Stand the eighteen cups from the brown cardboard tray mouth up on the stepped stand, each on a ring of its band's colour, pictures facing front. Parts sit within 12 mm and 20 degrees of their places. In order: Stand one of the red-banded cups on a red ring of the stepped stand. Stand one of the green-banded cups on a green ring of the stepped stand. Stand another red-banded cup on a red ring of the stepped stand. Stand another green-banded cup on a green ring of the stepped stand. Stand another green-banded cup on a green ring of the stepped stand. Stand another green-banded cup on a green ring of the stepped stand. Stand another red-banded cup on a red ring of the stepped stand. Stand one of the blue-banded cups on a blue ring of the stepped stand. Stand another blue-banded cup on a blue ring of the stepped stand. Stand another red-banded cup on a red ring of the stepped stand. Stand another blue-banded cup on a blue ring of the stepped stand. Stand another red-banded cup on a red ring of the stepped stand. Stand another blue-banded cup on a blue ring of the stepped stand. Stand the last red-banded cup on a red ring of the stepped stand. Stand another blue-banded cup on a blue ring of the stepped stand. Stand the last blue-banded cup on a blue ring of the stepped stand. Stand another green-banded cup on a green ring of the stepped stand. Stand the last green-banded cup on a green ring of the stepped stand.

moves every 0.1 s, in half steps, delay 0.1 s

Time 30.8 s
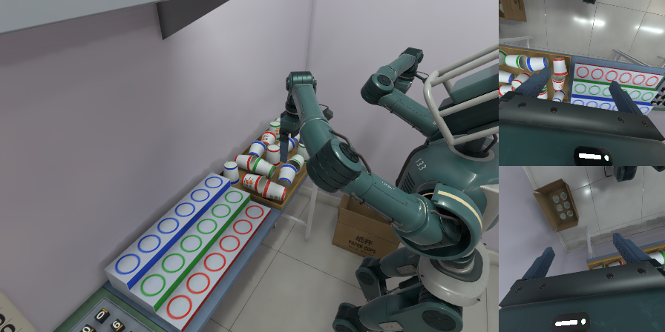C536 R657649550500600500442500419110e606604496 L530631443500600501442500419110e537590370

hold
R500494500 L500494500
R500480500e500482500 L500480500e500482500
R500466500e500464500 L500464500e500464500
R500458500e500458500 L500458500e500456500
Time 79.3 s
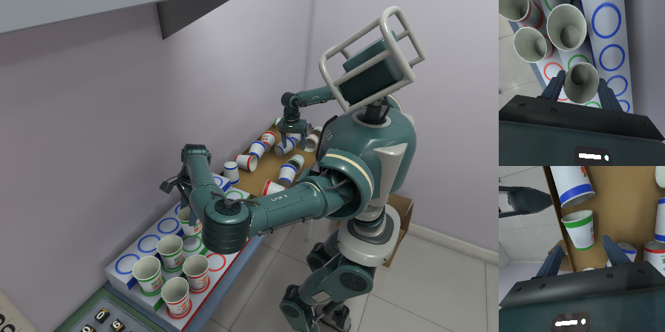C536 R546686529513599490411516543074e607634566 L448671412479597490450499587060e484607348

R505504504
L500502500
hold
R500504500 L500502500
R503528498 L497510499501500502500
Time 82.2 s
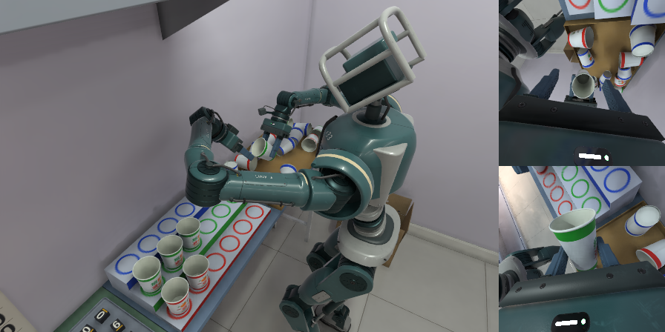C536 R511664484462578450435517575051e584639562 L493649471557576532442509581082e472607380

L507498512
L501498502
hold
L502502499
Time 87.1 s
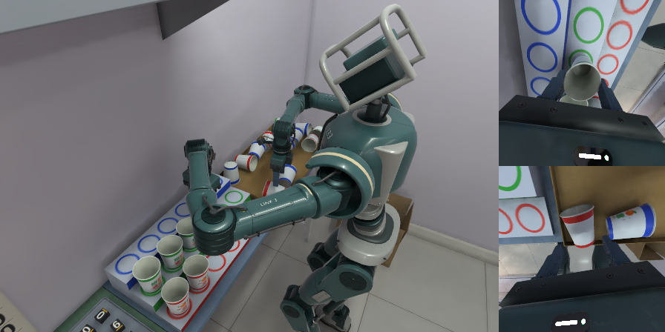C536 R525687477498600500535501594073e555633547 L459674429500600501586501448060e477620356

R500528500 L497510499
R501556497 L496520500
R501574497501498497500 L497528502
R500578500 L498532501498498501500
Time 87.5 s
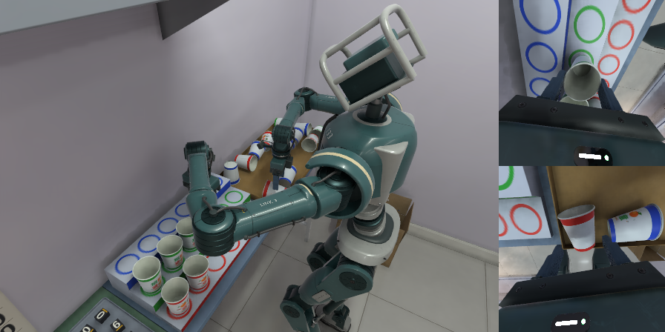C536 R525693477498600500535501594073e555637546 L458676429500600501586501448060e477620356

R501564502 L499530498
R501544502500500500476 L500524500500500500522
R500520500 L500514500
hold
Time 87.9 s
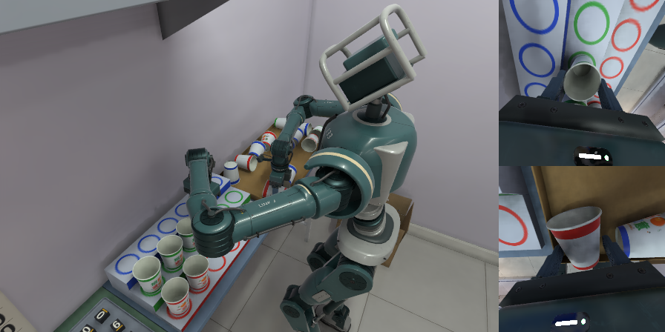C536 R525707477500600500534500594073e556644545 L458683429499600500586500449063e477623357

hold
R500500500
hold
R500496500 L500494500
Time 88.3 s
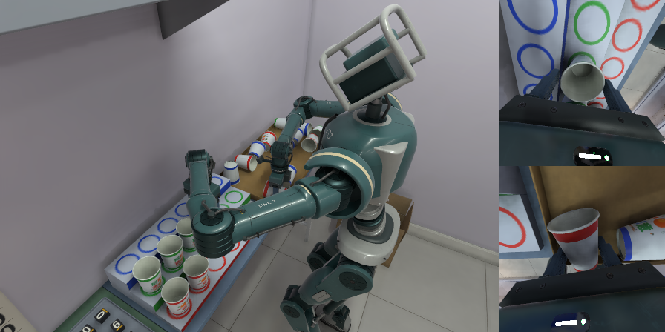C536 R524707477500600500534500594054e556644545 L458683429500600500586500449082e477623357

R500472500 L500472500
R498442501498498504500 L506446506502500496500
R491416501491486508500 L527428532513506480500
R484406501483470515500 L551424562526514462500
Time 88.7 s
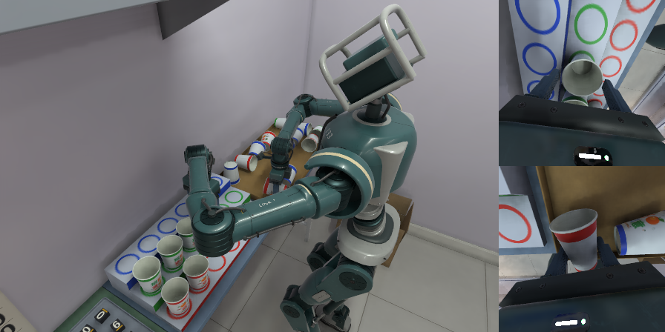C536 R524701477498600499533501594051e556641546 L458677429501600501586500449082e477621357

R477416500475452525500 L569434584534518453500
R472434501472438534500 L577446593539518450500e485506536
R464440503473434543500 L580452598544516449500e486514535
R461438506476436548500 L582452600545516451500e487526536
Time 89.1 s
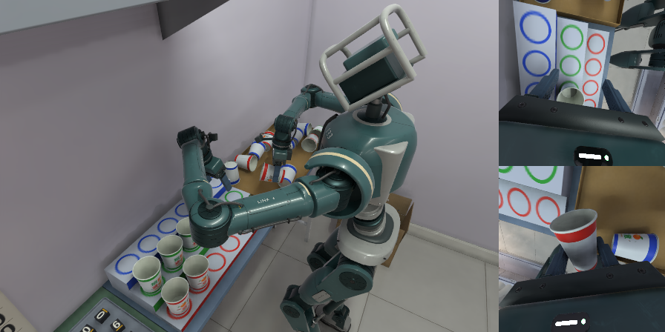C536 R520683477484597480498520598051e565635554 L472663446533592522577487437082e474621363

R461440506481438552500 L580454598546514452500e486534542
R463442504484444553500e558504525 L574454593545512455500
R467446507488460541500 L561462575535508466500
R470452509493478526500 L544474555522504479500
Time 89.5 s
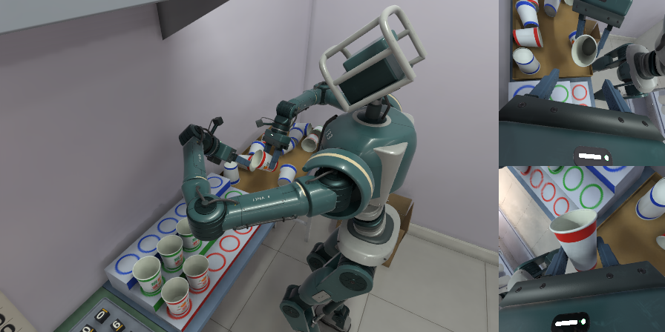C536 R512670478465582455447522582051e579635561 L489652467565563542564485424082e472627372

R483474506499490513500 L522488528510500489500
R494492501 L506496510
hold
R500500500
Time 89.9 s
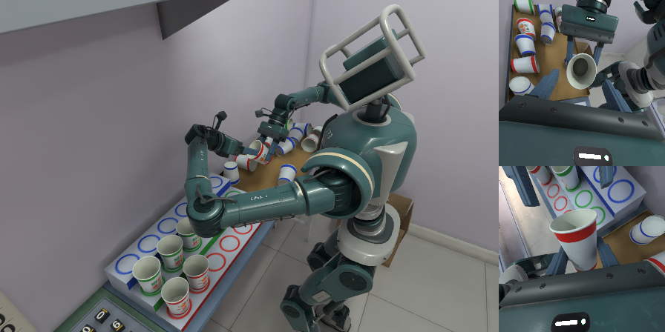C536 R508663480460576449436517575051e581634562 L495649474571552547561487422082e471630376

L503502501
L509506506499502498500
R500500500498500501500 L518512514
L526516519499502498500
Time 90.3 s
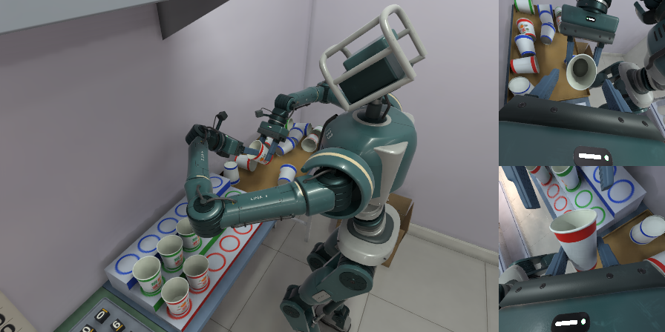C536 R508663480460576449437517575051e581634562 L496649475572552546561486422082e471630377

L529518517499502498500
L525516513
L519514512500500500476
L511508507
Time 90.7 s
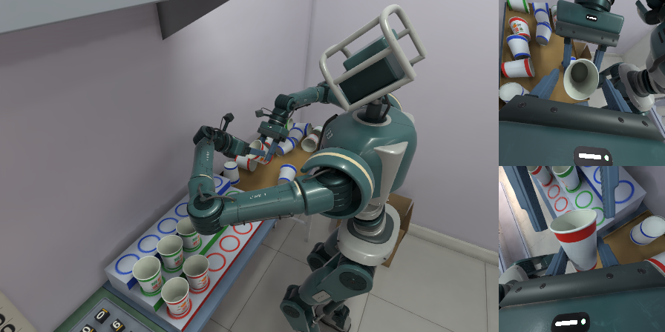C536 R508663480459575448436517575051e581635562 L501652478573552545560485421082e470632380

hold
hold
hold
hold
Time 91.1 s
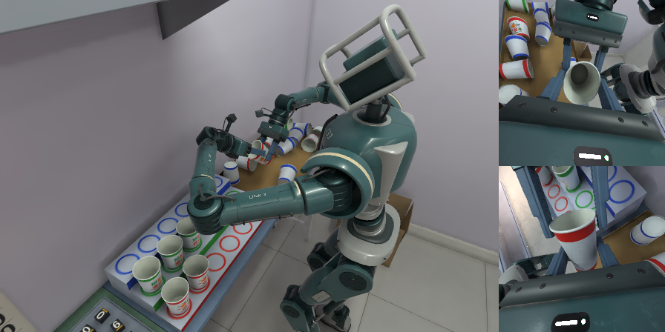C536 R508663479460575448436517575050e581635562 L503654479573552545560485421060e470632381

R498500501500500500524
hold
hold
hold
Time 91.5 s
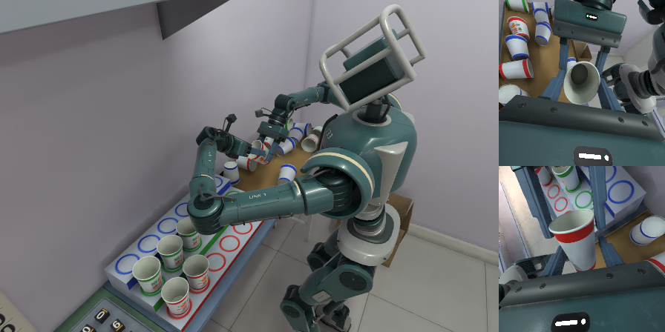C536 R507663480460575448436517575065e581635562 L503654479573552545560485421059e470632381

L496498498
R505494504 L481488488
R508486509 L462478474497498499500
R509478518 L453490447479488501500
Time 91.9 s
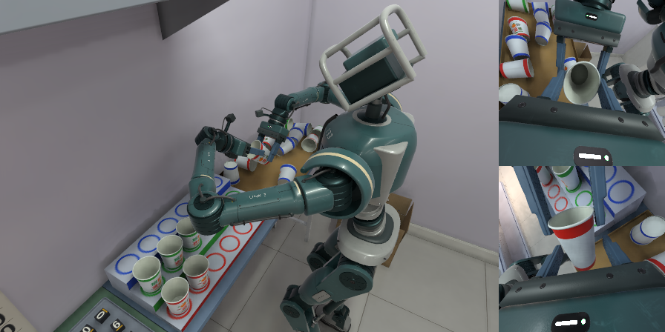C536 R508663480460575448436518575074e582634562 L502653478573552545560485421060e470632380

R504478526500500500506 L452506424460476504500
R488496529503500498500 L459520415448464507500
R469516534505500497500 L463528415444454509500
R459530533510500496500 L466534415447450510500
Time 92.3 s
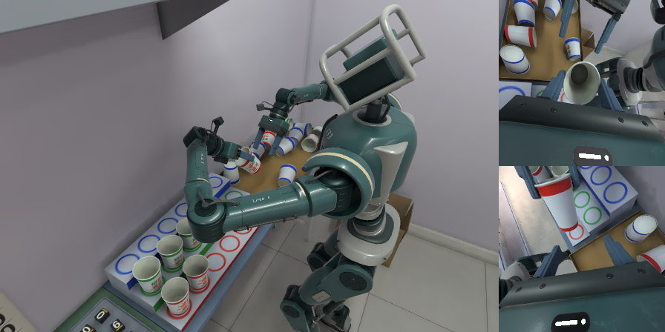C536 R508660485460576449437517575080e585633563 L492653464563565542573469439060e473626368

R456536532514500496500 L467534417450448510500
R454538531516500495500 L466532415453444511500
R454538531514500496500 L467532414456440513500e535480443
R455538530514500496500 L467534414460438516500
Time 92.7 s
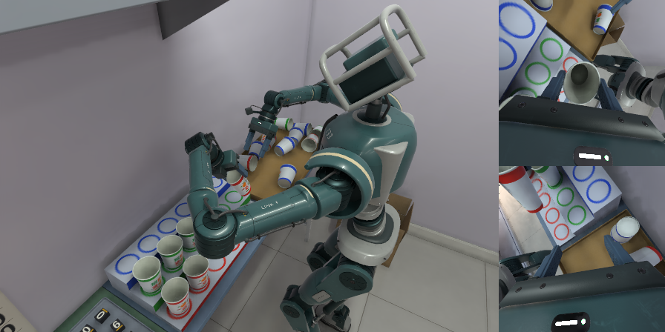C536 R498667492463582456437513577080e579634561 L484660445542584536591460487060e479621354

R454538529516500495500 L469532416465436515500
R454540529516500495500 L469530416470434516500
R454538529515498498500 L465532414474432519500
R458538527514498496500 L465532414479432523500
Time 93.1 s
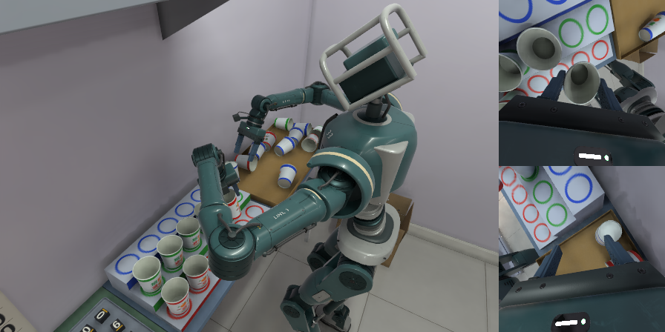C536 R488675499466587465437507577080e571634557 L477667426516595526588474541060e488620340

R459534525514500496500 L469530416484434524500
R464530522512500497500 L470532418489432524500
R470524516508500497500 L471536424493438523500
R476518515 L479542447497458518500
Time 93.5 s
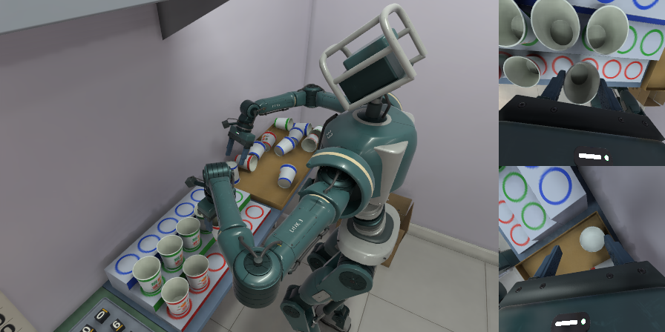C536 R480683504469591473436501577080e564635553 L470674408488598515558494581060e500622329

R483514511503500501500 L488544470499478510500
R490508506 L496530486498490504500
hold
R500500500
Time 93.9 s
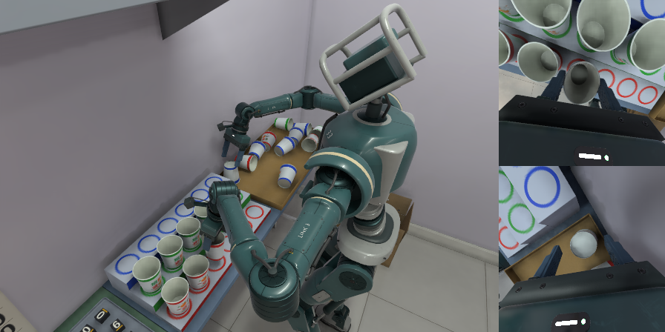C536 R476686506470592475436500577080e561636551 L466682400476597510539500592060e506623325

hold
R500500500502500499500 L500496500500502500500
R501500502509492499500 L498478501500506500500
R501500502521480499500 L498460501499514498500
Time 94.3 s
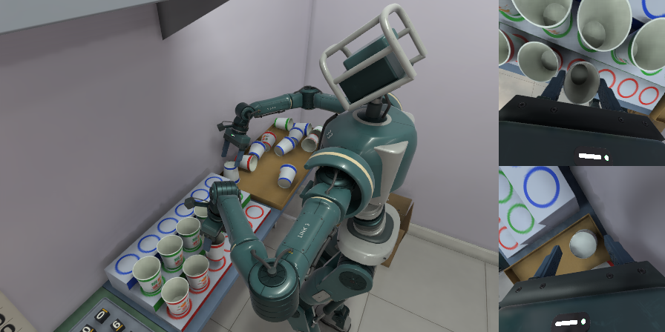C536 R476686506470592476436499577080e561636551 L466682400476597510539501592060e506623325

R500500504534466498500 L500458500497538495500
R501500506542454495500 L501466502496562493500
R501500506547450492500 L501470502499572494500
R501500506547446489500 L501472502500578496500
